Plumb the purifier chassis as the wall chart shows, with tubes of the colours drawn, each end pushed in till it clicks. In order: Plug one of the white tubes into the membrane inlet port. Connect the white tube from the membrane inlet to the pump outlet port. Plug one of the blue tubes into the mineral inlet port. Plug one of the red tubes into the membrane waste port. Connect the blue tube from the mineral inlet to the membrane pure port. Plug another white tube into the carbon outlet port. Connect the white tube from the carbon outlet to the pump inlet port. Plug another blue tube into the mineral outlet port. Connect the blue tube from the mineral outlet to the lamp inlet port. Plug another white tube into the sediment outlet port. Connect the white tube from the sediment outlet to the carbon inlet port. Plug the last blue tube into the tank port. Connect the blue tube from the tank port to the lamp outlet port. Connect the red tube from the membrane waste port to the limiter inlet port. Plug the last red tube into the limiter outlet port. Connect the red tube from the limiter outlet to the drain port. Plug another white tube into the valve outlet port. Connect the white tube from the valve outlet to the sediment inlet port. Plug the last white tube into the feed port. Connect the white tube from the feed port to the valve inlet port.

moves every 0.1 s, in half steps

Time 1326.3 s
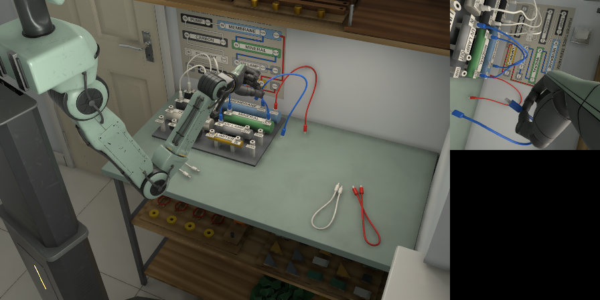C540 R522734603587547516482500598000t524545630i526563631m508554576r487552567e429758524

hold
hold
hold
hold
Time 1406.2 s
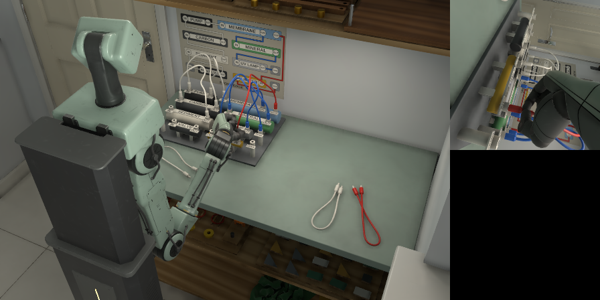C540 R502783613569544557441488580000t522547628i525563631m508554577r486551569e437801498

Rt501486502i498516500r500498511
Rt501484503i496516500m500500507r500498508
Rt500491501i498508501m500499505
Rt500498499m500499504
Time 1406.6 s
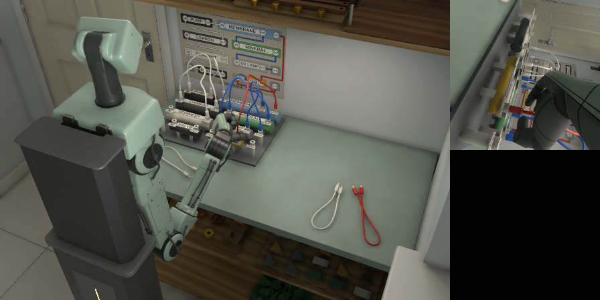C540 R501783613569544557441489580016t522532630i523580631m508553587r486548580e437801498

Ri500499500
Rt500501499
hold
R499498497
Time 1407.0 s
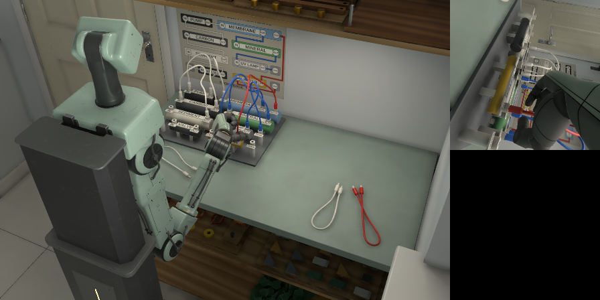C540 R501783613569544557441488580014t522533629i523580631m508552589r486548580e437801498

R494494494
R489490488
R486488485
R488486481499502504500
